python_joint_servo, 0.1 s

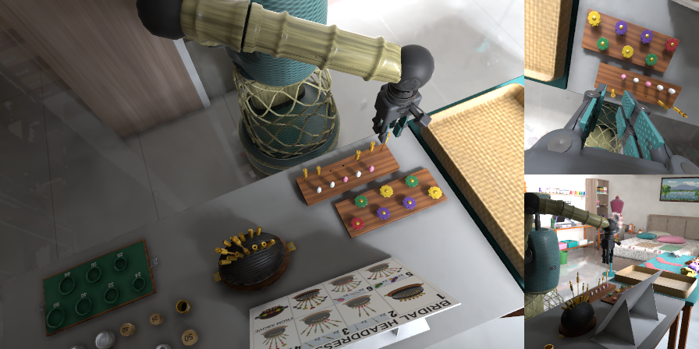R joints 139 16 56 99 -42 -72 61, 665 57 215, -3 2 -100, -1 -100 -2, 28. Torso joints 430. Base. Camera 1040 -317 1001, -44 4 -90, 35 93 -13
arm.servo_j([2.424, 0.286, 0.977, 1.728, -0.737, -1.261, 1.057])
arm.gripper.move(0.028)
torso.move(0.430)
base.move(0.000, 0.000, 0.000)

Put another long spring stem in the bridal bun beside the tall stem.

arm.servo_j([2.404, 0.239, 0.979, 1.735, -0.741, -1.223, 1.086])
torso.move(0.429)
